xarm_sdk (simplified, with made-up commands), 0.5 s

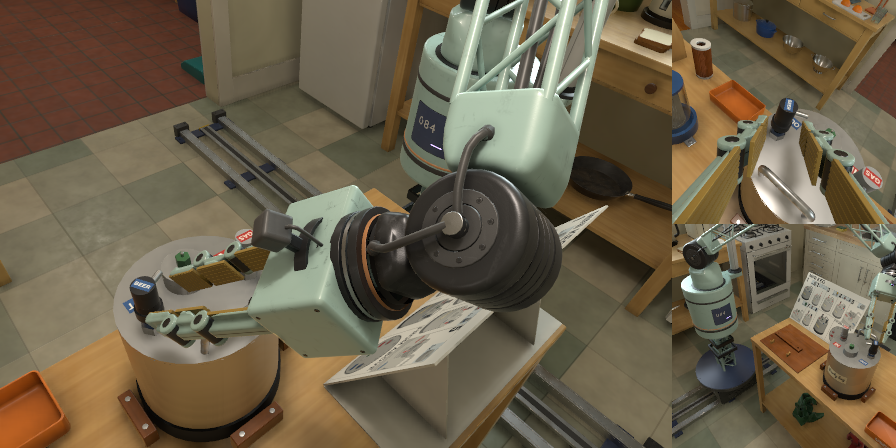R 963 253 279, 36 -71 -61, -82 -55 16, 45. Camera 1094 581 720, -54 -49 -69, -73 68 9
arm.set_servo_cartesian([963.2, 253.0, 278.9, 165.6, -51.1, -44.8])
arm.set_gripper_position(216)

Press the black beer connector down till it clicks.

arm.set_servo_cartesian([966.5, 249.4, 304.6, 158.1, -22.6, -24.0])
